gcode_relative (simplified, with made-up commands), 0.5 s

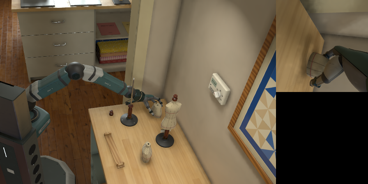R 463 -664 37, -15 -75 -64, 98 -20 0, 82, tips 15 -2 124, 21 95 127, 4 95 125. Base. Camera -915 -901 1330, 74 20 -64, 34 -94 10

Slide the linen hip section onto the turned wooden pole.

G91 G1 X0.1 Y-0.1 Z-0.4 A0.0 B0.0 C0.0 S71.3
M100 (thumb) 0.3 7.6 0.4
M100 (index) -0.5 -0.8 -0.4
M100 (middle) 0.1 -8.6 0.0
